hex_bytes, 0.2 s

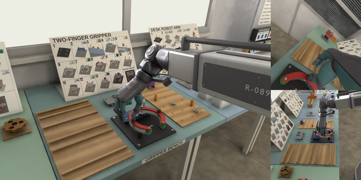R -5 426 590, -1 100 -1, -88 -1 -48, 25, tips 15 27 122, 24 68 123, 6 67 123, -9 31 79, -18 32 70. Base. Camera 510, 2 48 88, 100 -5 0

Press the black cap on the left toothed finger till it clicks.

808807824800800800BBD800800800800800800800800800800800800800800800800800800
